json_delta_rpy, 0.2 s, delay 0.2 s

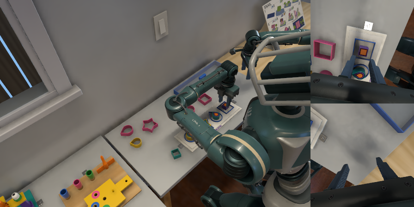R 372 -332 93, -1 0 -100, 79 -62 -1, 71. L 332 -102 66, 0 -1 -100, -100 3 0, 35. Base. Camera -140 649 963, 57 -40 -71, -65 -75 -10

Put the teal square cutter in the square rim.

{"left": {"position": {"x": -2.2, "y": 46.6, "z": 0.2}, "rotation": {"roll": 0.0, "pitch": 0.2, "yaw": -2.4}, "grip": 0.45}}
